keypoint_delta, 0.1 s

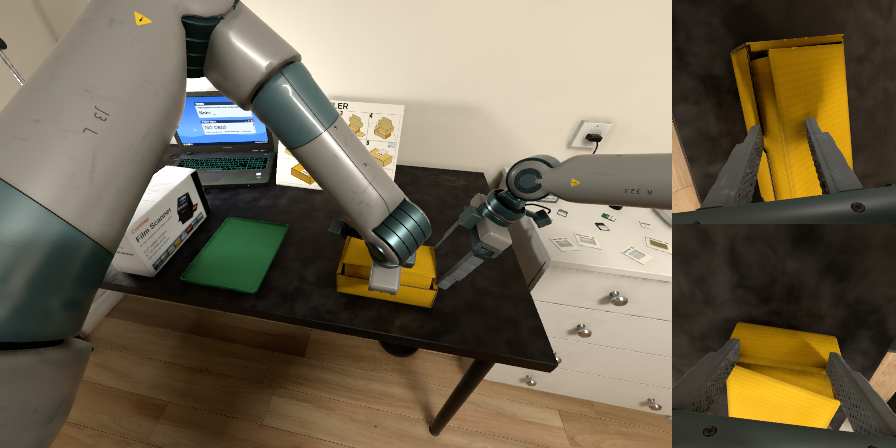R 241 487 436, -36 93 8, -20 0 -98, 96. L 98 470 408, 8 86 50, 19 -50 84, 46. Base. Head 12 40. Camera 560, 0 64 77, 100 0 0

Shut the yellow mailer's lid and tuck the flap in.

R498513501507503502505503494 L505493518497536459491511427 B500500500 E500500
